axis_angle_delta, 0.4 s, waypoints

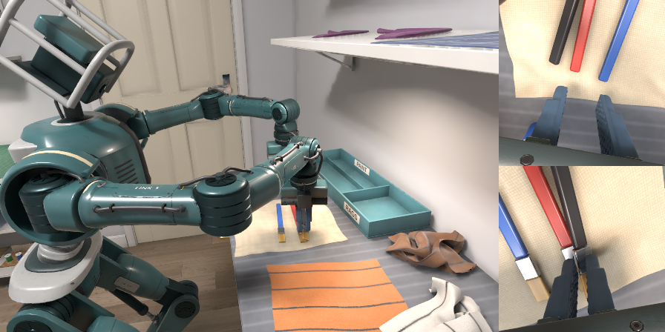R 544 -94 29, 0 2 -100, 97 -24 0, 10. L 541 62 84, 0 0 -100, -99 11 0, 31. Base. Camera 345 -774 498, 9 92 -39, 99 -13 -7

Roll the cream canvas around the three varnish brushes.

right position: 0.0 0.0 0.0; rotation: 0.68 -0.22 0.70 0.1; gripper: 0.2
left position: 0.0 0.0 0.0
base: 0.0 0.0 0.0
